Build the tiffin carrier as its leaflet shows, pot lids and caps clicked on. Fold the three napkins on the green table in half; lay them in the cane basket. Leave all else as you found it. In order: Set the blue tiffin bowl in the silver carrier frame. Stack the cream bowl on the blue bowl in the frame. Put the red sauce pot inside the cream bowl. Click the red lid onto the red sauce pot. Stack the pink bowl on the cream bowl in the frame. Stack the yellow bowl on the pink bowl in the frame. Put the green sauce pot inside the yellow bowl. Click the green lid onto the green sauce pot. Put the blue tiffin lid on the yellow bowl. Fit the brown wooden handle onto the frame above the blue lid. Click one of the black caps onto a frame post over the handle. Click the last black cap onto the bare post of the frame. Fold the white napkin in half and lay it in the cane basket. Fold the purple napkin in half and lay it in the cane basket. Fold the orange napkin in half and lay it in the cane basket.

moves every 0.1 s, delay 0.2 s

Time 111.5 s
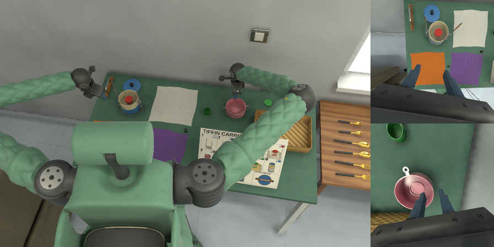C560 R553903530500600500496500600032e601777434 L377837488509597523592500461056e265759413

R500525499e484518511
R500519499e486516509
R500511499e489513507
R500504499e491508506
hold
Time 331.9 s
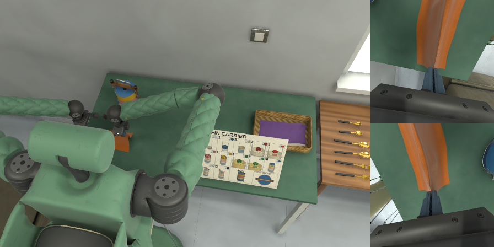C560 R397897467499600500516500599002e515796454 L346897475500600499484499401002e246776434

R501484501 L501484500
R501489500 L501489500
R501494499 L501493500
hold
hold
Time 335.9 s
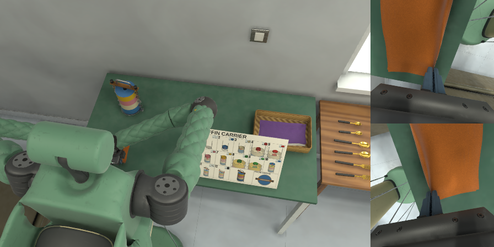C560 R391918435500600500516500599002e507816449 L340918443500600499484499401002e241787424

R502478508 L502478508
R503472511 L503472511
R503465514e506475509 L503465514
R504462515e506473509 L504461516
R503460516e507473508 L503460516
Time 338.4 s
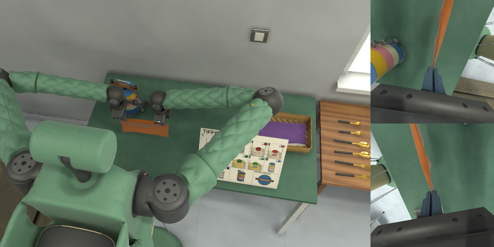C560 R454870466499600500518501598002e568772426 L402870475500600499483499402002e284778468

R534499525 L534499526
R534499525 L534498526501501499500e537504525
R533499525 L533498525e536502523
R533499525 L533498525
R534498525 L533499525
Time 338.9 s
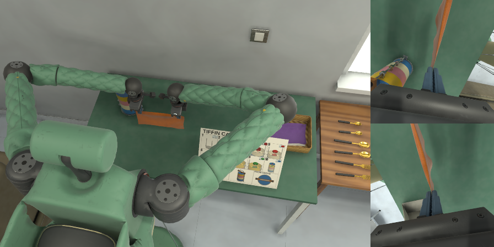C560 R476870477500600500519500598002e577769416 L425870486500600499482499402002e304779478

R535498522500501500500 L535499523
R537498518e512499489 L537498519500501500500
R539498512e515498486 L539498513e544504519
R540498507e515499485 L540498507
R541498502e516501483 L541498504
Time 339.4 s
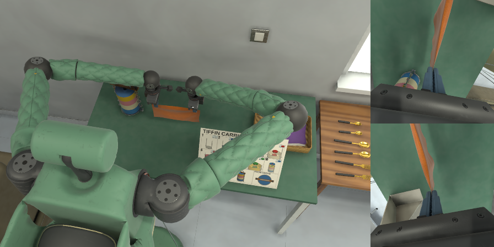C560 R497870486499600500520501598002e585767406 L446870495500600499481499402002e324781484

R541498501501501499500e516502482 L541499502
R541498501e515502483 L540498502501501500500
R541499502e514500483 L540498502
R536499502 L536499502
R532496502500501500500 L532496503
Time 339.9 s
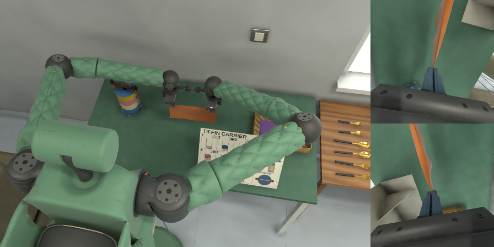C560 R520870484500600500520500598002e594765392 L469870494500600500480499402002e346782488

R523500499 L523500500
R515498500 L516498500
R507498499 L506498500
R502498499 L501499499
hold
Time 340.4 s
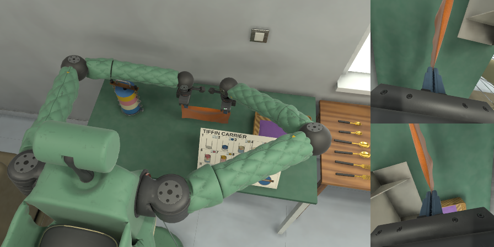C560 R535870482499600500521500598002e598765382 L484870492500600500480500402002e361784487

hold
hold
hold
R498498499 L498498499
R497498499 L497498499
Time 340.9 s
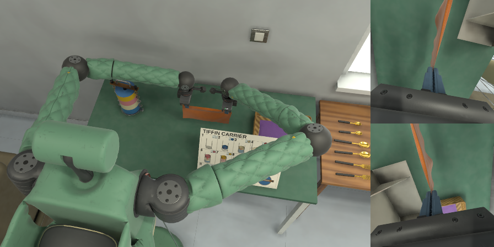C560 R536870481499600500521500598002e598765382 L485870492500600500480500402002e362784487

hold
hold
R499498499
hold
hold
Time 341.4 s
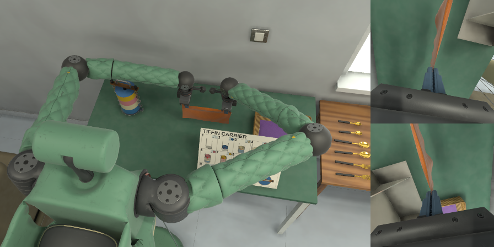C560 R536870482499600500521500598002e598765382 L485870492500600500480500402002e361784487

B500497500
B501493500
B501488500
B501483500
B502477500
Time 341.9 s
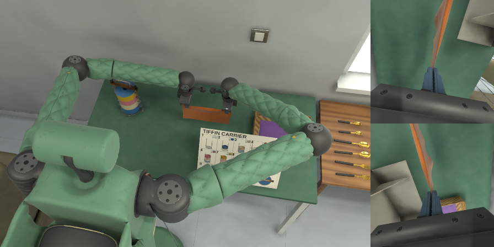C560 R537870482500600500521500598002e600766382 L486870492500600500480500402002e363784487

B503473500
L499499499 B503469500
B503465500
B503462500
B503458500
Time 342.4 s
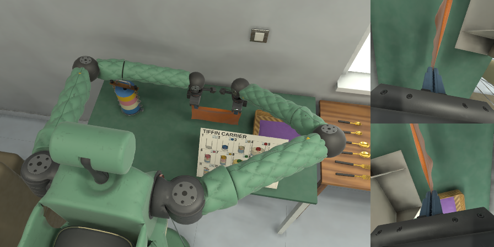C560 R550870480499600500521500598002e612766380 L499870490500600500479500402002e376784486

B504455500
B504454499
B504451499
B504450500
B504451500
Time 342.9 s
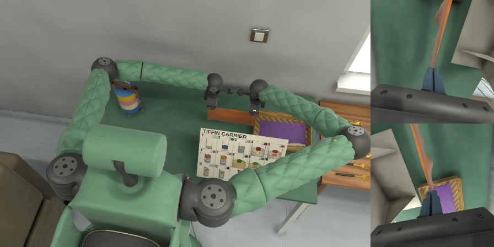C560 R572870477499600500521500598002e635766377 L521870488500600500479500402002e398784483

B504449499
B504449500
B504452500
B504452499
B504454499
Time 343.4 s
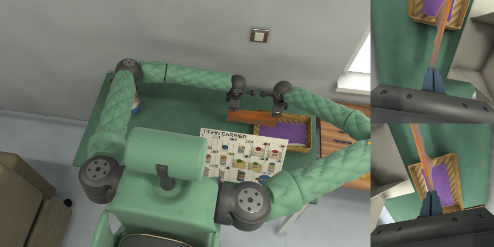C560 R599870474499600500521500598002e661765374 L548870484500600500479500402002e424784480

B504456500
B504459500
B503462500
B503465500
B502469500
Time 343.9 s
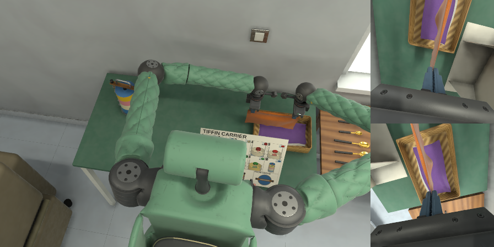C560 R623870471499600500521500598002e685765371 L572870482500600500479500402002e448784477

B502475500
B502479500
B502484500
B501489500
B500494500
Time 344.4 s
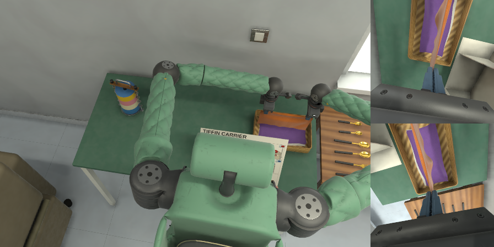C560 R639870469499600500521500598002e701765370 L587870480500600500479500402002e463784475

hold
hold
hold
hold
hold
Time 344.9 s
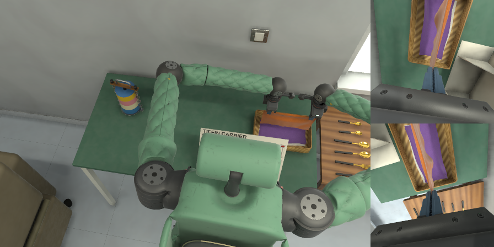C560 R642870469499600500521500598002e704765369 L590870479500600500479500402002e467784475

hold
R499498499
hold
hold
hold
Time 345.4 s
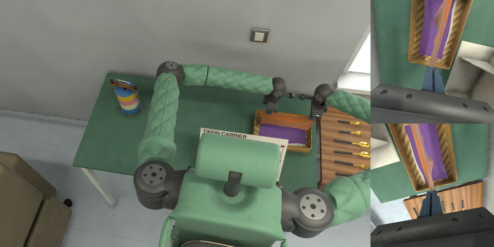C560 R642870469499600500521500598002e704766369 L591870479500600500479500402002e467784475

hold
hold
R500502495 L499501495
R500505491 L499505491
R500509487 L499509487
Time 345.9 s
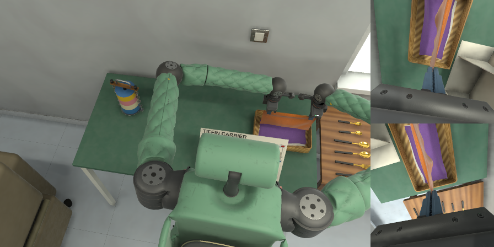C560 R641870469499600500521500598002e704765369 L590870479500600500479500402002e467784475

R499511485500499500500 L499512484500499500500
R499513483 L500513482
R500513483 L500513482
R501513483 L500513482
R500514482500499500500 L499514482500499500500
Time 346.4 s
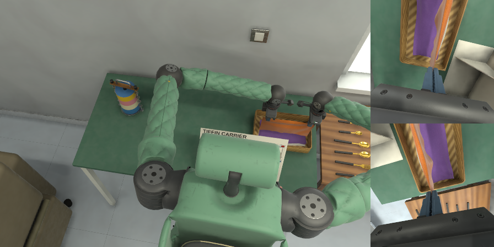C560 R640877462499600500521500598002e705768366 L589876472500600500480500402002e466788474

R500513483 L499513482e506509499
R500512484 L500513483
R500510487 L500510486
R499507490 L499508489
R499503494 L499503494
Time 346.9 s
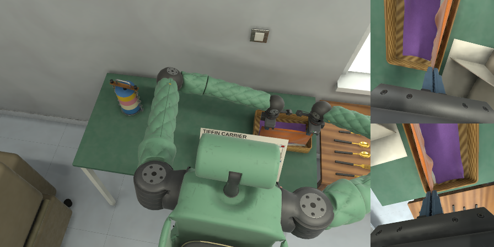C560 R639884454499600500520500598002e706771362 L588884463500600500481500402002e467792473

hold
hold
hold
hold
hold
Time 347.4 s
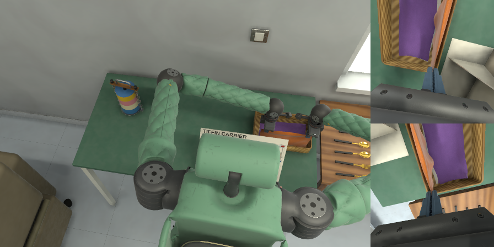C560 R639886452499600500520500598002e706772361 L588886461500600500481500402002e467794473

hold
R500498499
Re496498507
hold
hold
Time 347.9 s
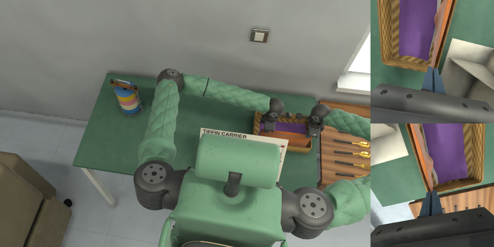C560 R639886452499600500520500598002e706772361 L588886461500600500481500402002e467794473

R499498498 L499498499
hold
hold
hold
hold
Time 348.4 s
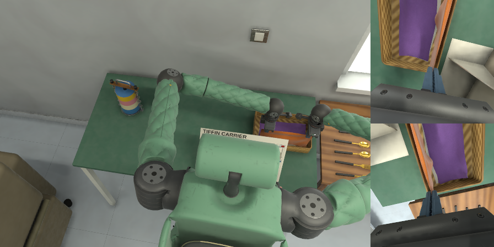C560 R639886452499600500520500598002e706771362 L588886461500600500481500402002e467794473

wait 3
R499499499 L499499499
R499501501 L499501501
R499503504 L499504504
R499506508 L499507508
R499509511 L498509511
R499512514 L498512514
R499513516 L499514516
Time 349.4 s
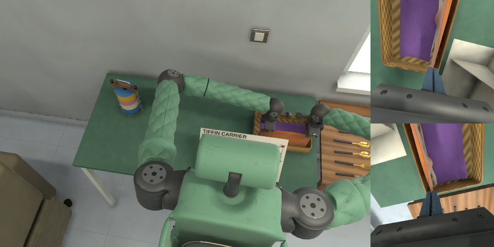C560 R640888454499600500520500598002e706772364 L588888463500600500481500402002e467795472

R499514517 L499514517
R499514516 L498514516
R499514516 L498514516e513509499
R498514516 L499514516e514509499
R499515517 L499514517e514510498
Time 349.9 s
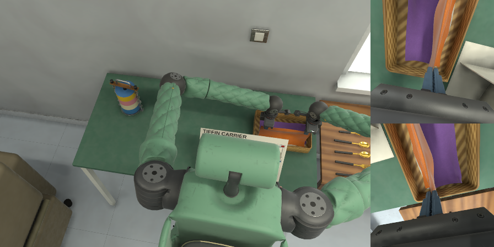C560 R641896463499600500520500598002e702776371 L590896472500600500481499402002e470799471

R499515517 L499515516e515512498
R499514517 L499514517
R499514516 L499515516
R499514516 L499514516
R499513515 L499513516
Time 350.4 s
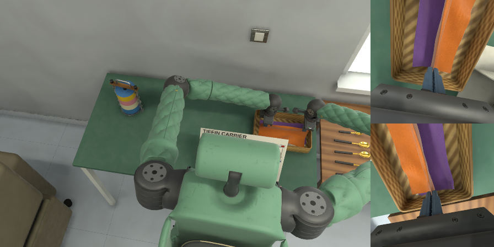C560 R643905472499600500520500598002e698781380 L592905481500600500481499402002e474803470

R499512514 L498513515
R499510512 L498511512
R499507510 L499507509
R500504506 L499504506
R500501502 L499501502
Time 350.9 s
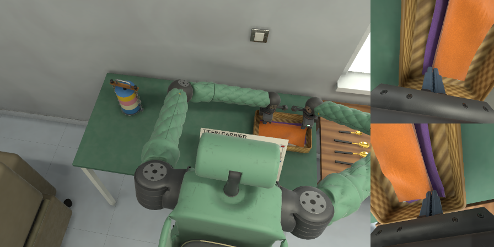C560 R644913480499600500520500598002e693786386 L593913490500600499481499402002e478808468

hold
L499498499
hold
R499499499500499499518 L499499499500499500518
hold
R499498499500500500500 L499498499500500500500
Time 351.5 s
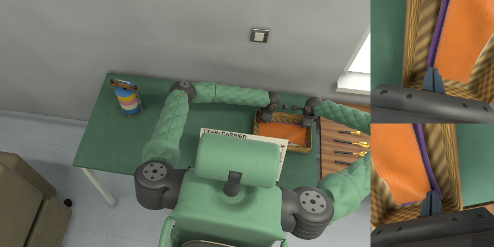C560 R645914482499600500520500598002e692787387 L594914492500600500481500402002e479809467

L499498499
hold
hold
R499496502e492502507 L499496502
R499494506e489501511 L499493506
R499488507e492500508 L499488507
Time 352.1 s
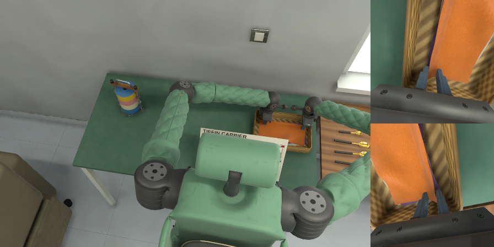C560 R645914482499600500519500598020e692787388 L594914492500600500481500402020e479809467

R499484506 L499484505
R500480503 L499481502e506492503
R499479499 L499480500
R499479498 L499479499
R499479499 L499479498
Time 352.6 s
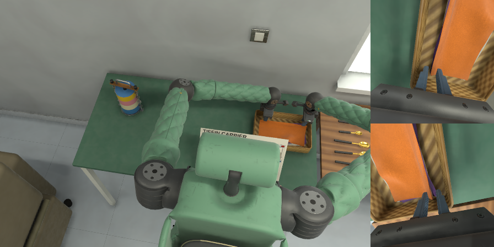C560 R646909486499600500519500598020e692783388 L594908495500600500481500402020e479805468

R499483499 L499483498
R499488498 L499488499
R499493498 L499493499
hold
hold
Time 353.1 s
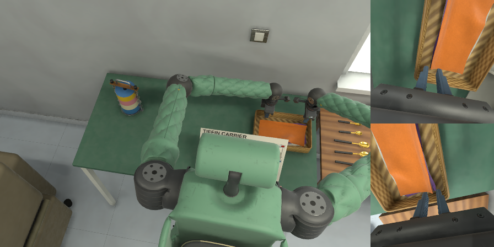C560 R645900485499600500519500598020e694780386 L594900495500600500481500402020e477801470

R499491497500500500540 L499491497500500500540
R499482495500500500540 L499483494500500500540
R499473492501500500540 L499473492500500500540e501489503
R499468489500500500540e504487497 L499467490500500500540e499487503
R500464488500500500530 L499464489500500500536e499486503
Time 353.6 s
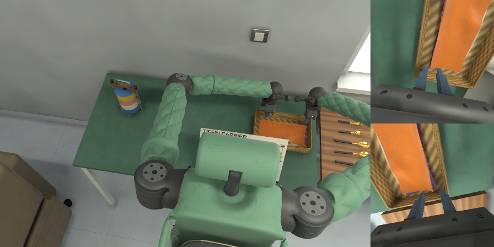C560 R645896485499600500519500598047e695778385 L594896494500600500481500402032e476799471

R499463489 L499465488e499486503
R500465489 L499465489e499486503
R499466490 L499466490500500500500e500486503
R499465490 L499465490
R498466490 L500466490
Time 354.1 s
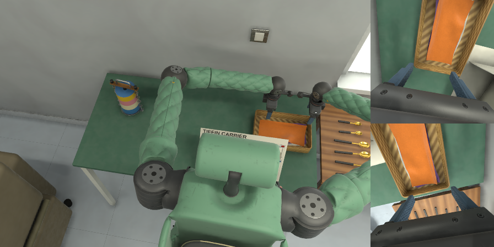C560 R644879479499600501519499598090e700769377 L593879489500600500482500402090e471789474

R499471491 L499472491
R499479493 L499479493
R499489496 L499488496
hold
R499499499
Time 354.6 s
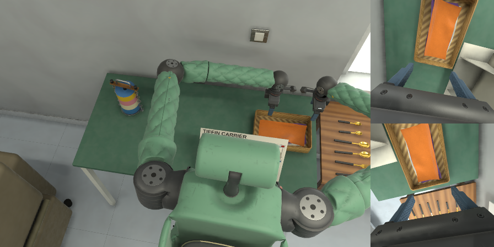C560 R644864475499600501519499598090e703763371 L592864485500600500481500402090e468781475

hold
hold
hold
hold
hold
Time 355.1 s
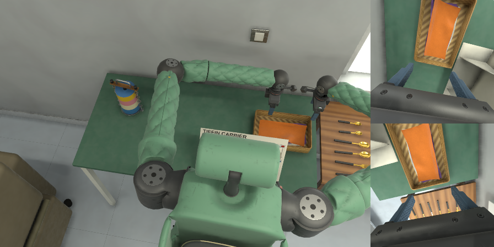C560 R643863475499600500519500598090e703763371 L592863485500600500481500402090e468781475

hold
hold
hold
hold
hold
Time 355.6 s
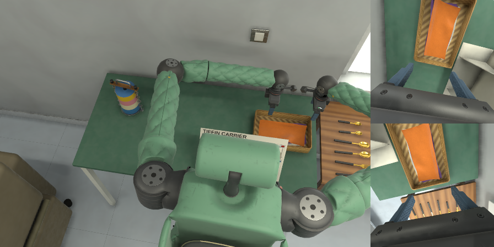C560 R643863475499600500519500598090e703763371 L592863484500600500481500402090e468781475

hold
hold
hold
hold
hold
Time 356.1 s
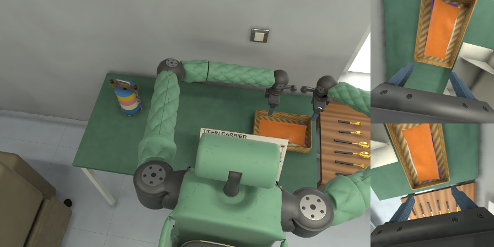C560 R643863475499600500519500598090e703763371 L592863484500600500481500402090e468781475

done
